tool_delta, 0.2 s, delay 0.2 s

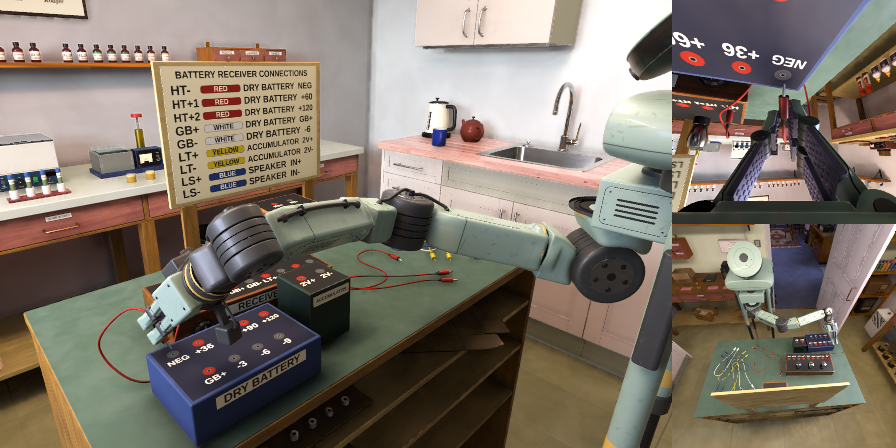R -256 362 554, -63 68 37, -51 0 -86, 10. Base. Camera 482, 0 35 94, 100 -1 0

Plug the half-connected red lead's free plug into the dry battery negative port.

R506500500499480499498 B500500500
